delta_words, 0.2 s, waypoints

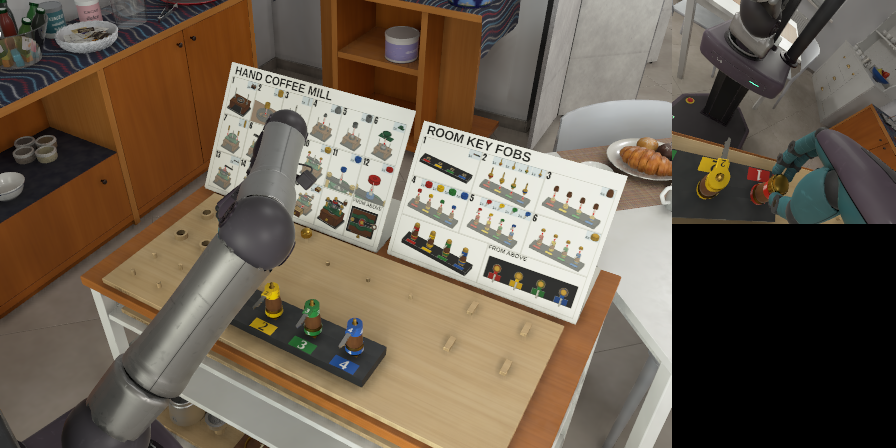R -179 796 951, -1 100 1, -79 0 -61, 17, tips 14 30 124, 24 63 125, 7 63 125, -10 42 56, -22 42 51. Base. Camera 1783, -1 61 79, 100 1 0

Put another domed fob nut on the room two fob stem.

R right 40 down 11 near 34 tipnear 1 ccw 19 tipright 1 close 15t502518494i498491497m499491497r500499501l501499500 B500500500
